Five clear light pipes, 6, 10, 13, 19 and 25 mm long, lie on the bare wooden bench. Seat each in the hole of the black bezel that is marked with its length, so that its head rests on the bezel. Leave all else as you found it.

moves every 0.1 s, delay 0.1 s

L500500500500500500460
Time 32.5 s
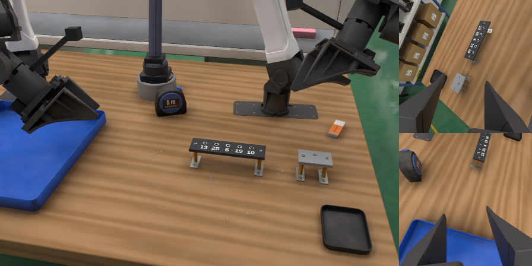C533 R453594414569572496519477405075 L547580412450570449486551585075

L498502498502503498460
L494506494504509496460
L487505488506517491460
L481502483508524487478
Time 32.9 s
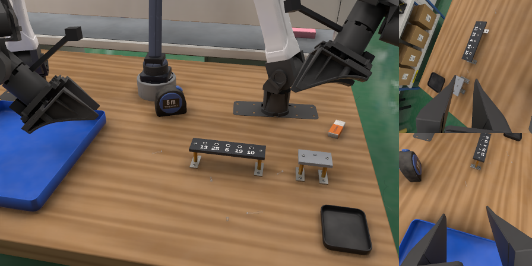C533 R453594414569572496519477405075 L545582412447573457495548588035

L475497481508529484500
L471494481509531482500
L471495480506530481500
L470497479504531481500
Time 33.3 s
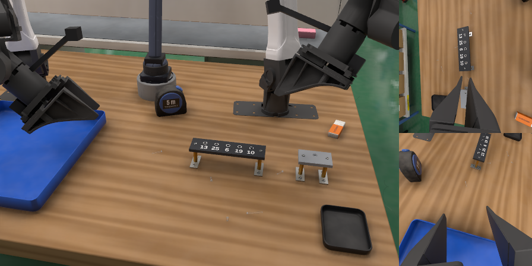C533 R453594414569572496519477405075 L535581406453587487540534585013

L469501480502532481500
L467505480501532480500
L466512479498531480500
L466520478495530481500
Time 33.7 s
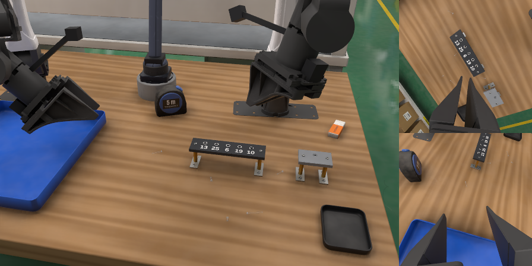C533 R453594414569572496519477405075 L523582397476597505580517558013

L468535480494529482500
L471550483494527484500
L478555489496522488500
L487551495497514492500
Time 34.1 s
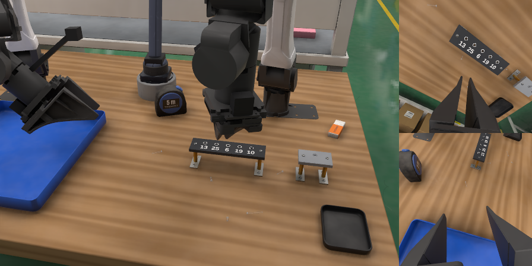C533 R453594414569572496519477405075 L512596390500600502597500523013

L494544499499508495500
L498535501500504497500
L500528501
L501523502500502498500
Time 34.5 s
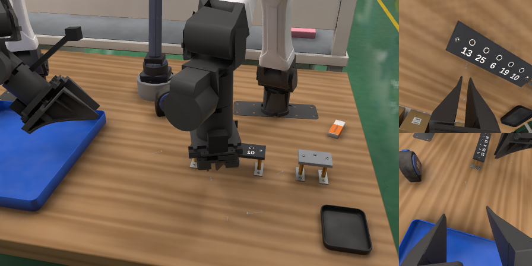C533 R453594414569572496519477405075 L509610389504600499599496514013

L502517503
hold
hold
hold
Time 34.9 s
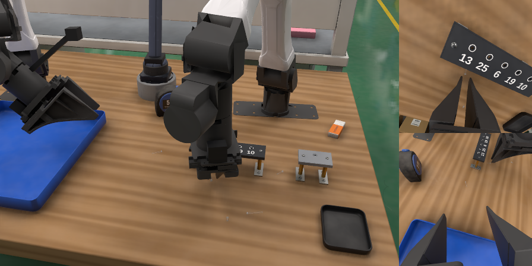C533 R453594414569572496519477405075 L509614390505600499599495514013

L498507501502501500500
L496509501503500501500
L497511501
L497510500502501500500
L498509501502501500500
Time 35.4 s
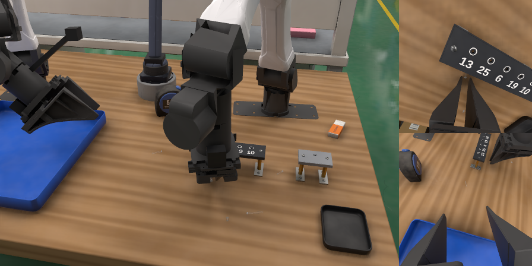C533 R453594414569572496519477405075 L509616390505600502599495514013

L500509501503500499500
hold
hold
L499508501502500500497
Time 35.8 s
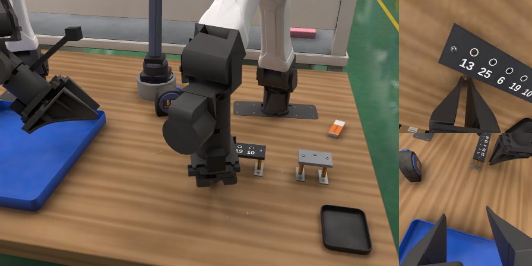C533 R453594414569572496519477405075 L509617390506600503599494514013

hold
L499507502502501500497
hold
L501508501502500499497
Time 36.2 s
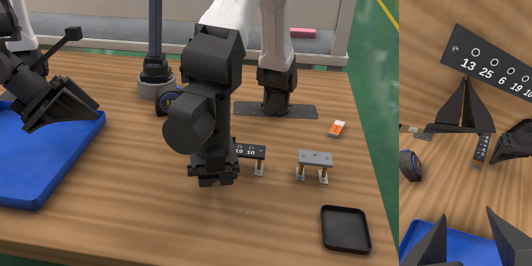C533 R453594414569572496519477405075 L508617390505600503599495514004

hold
L500505502501501499500
L501494500500501500500
L504481498499503501500
L512472497499509502509
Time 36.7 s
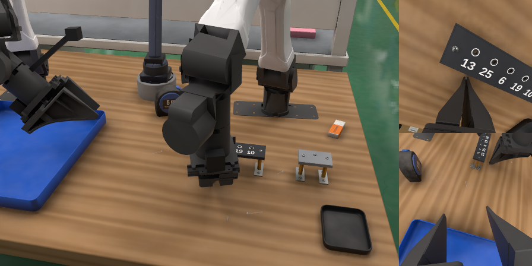C533 R453594414569572496519477405075 L509617390505600503599495514003

L521470495498513504500
L527480496498516504500
L527492498498516504509
L522499502500513503500
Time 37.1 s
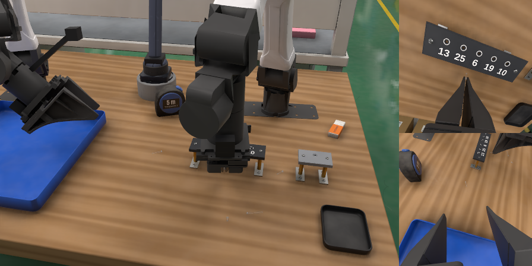C533 R453594414569572496519477405075 L516609390503600502600497498003

L515500503501508502500
L507499501
hold
hold
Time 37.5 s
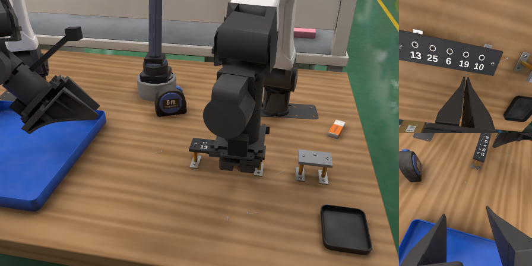C533 R453594414569572496519477405075 L522610390502600503599499486003

hold
L501497503
L502497506499499501500
L503498510
L503499511499498502500
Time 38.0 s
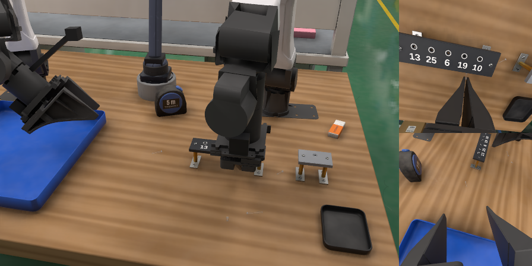C533 R453594414569572496519477405075 L523609391502600503599498486003

L502499508499499502500
L501498503
L500494500499500501500
L500490499
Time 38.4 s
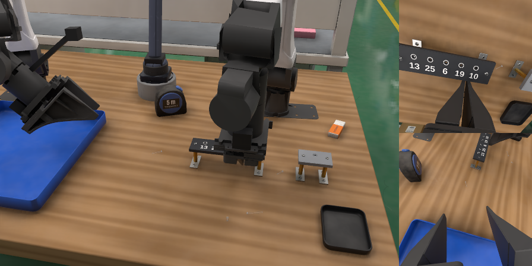C533 R453594414569572496519477405075 L524609394502600503599499486003

L500487498499500500500
L499484498
L500482498
L501481498497500501509
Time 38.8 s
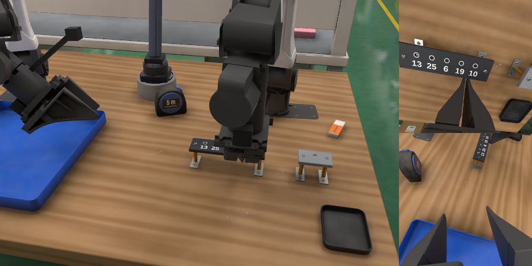C533 R453594414569572496519477405075 L524607394502600504599498486004

L501484501493500502500
L504490507489500502500
L508495514482500503500
L510499517478500504500
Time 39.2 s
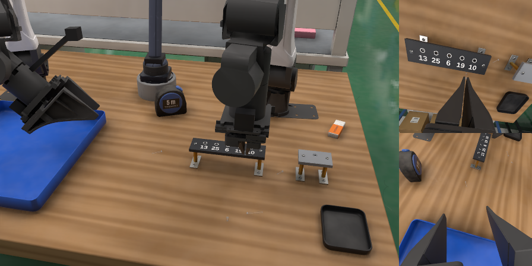C533 R453594414569572496519477405075 L524603394500600495599500486004

L508500515479500504500
L505500510484499503500
L503501506491499501500
hold
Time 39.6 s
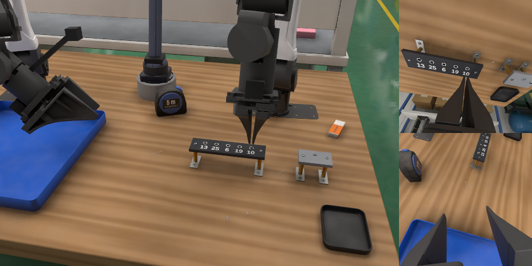C533 R453594414569572496519477405075 L527602399494595470599501486004

hold
hold
L500501500494500500505
L500502500490500500500
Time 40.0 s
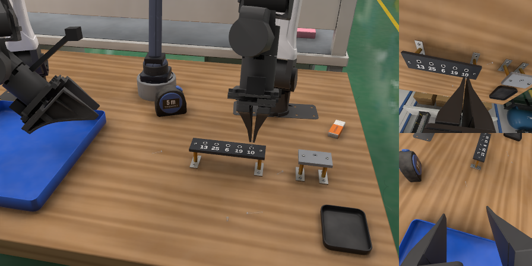C533 R453594414569572496519477405075 L527602400494595468599501486004

L500502501488499501500
L500502500488499501505
L500502500492499501500
L500501500496500500500
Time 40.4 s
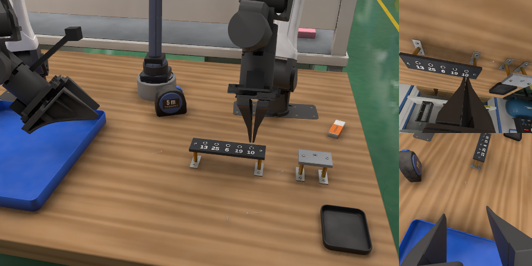C533 R453594414569572496519477405075 L527603400493589455599500486003

hold
hold
L501500499499494501500
L502500498499490502500
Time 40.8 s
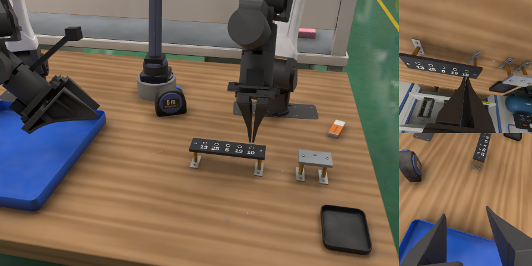C533 R453594414569572496519477405075 L527603400493588453599500486003

L502500498499492501500
hold
hold
hold
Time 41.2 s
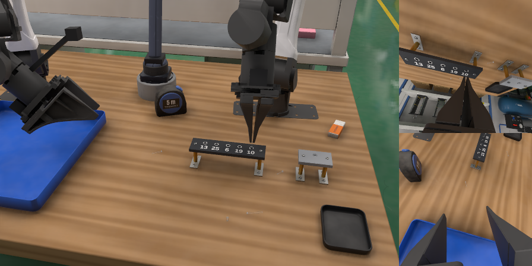C533 R453594414569572496519477405075 L528603400496588452600502494003

L501501499500499500500
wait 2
L499501500500502500500
L498500501500505499500
hold
L499500500500502500500
hold
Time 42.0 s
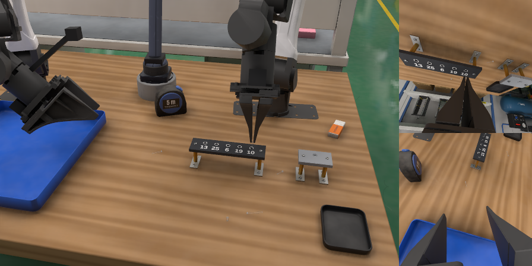C533 R453594414569572496519477405075 L527603400495588453600501491003

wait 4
L499503501501499501500
L499505501502497501500
L498506502503498500500
hold
L500504501502499500500
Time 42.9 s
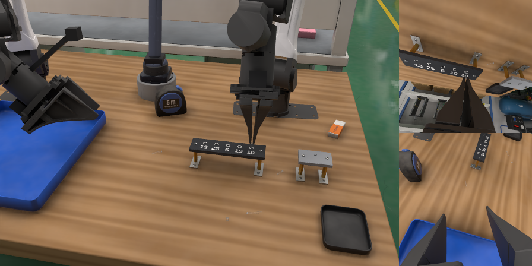C533 R453594414569572496519477405075 L527604400496589454600501493003

L500505502503499500500
L501509506504500499500
L503512509506501498500
L504513510
hold
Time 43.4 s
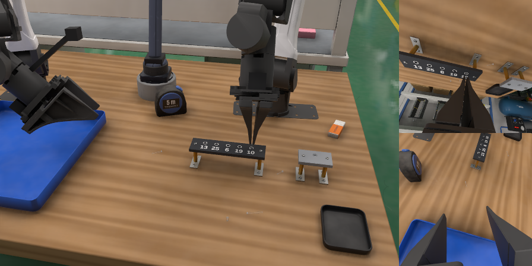C533 R453594414569572496519477405075 L527605400496589455600501493003

L503511510505500498500
hold
hold
L502508506503500499500
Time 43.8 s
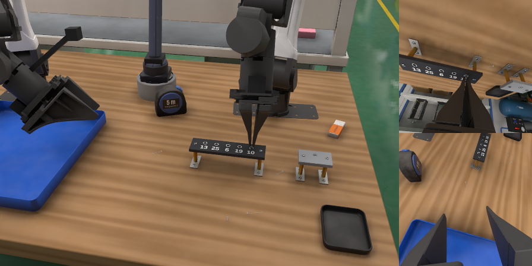C533 R453594414569572496519477405075 L527606401496589455600501493003

L500509502502500499510
L500508501
hold
hold
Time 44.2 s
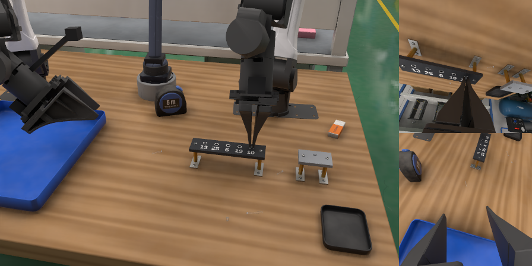C533 R453594414569572496519477405075 L527606400496589455600501493003

hold
L498507502502501501500
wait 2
L499500501502502500500
L500492498503504498500
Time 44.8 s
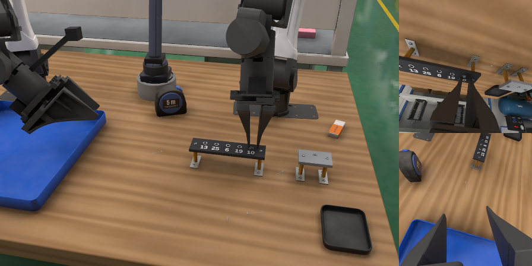C533 R453594414569572496519477405075 L528606400498589455600499493013

L498488492506512496500
L496486482507520494500
L495488476508526493500
L495492474510530493500
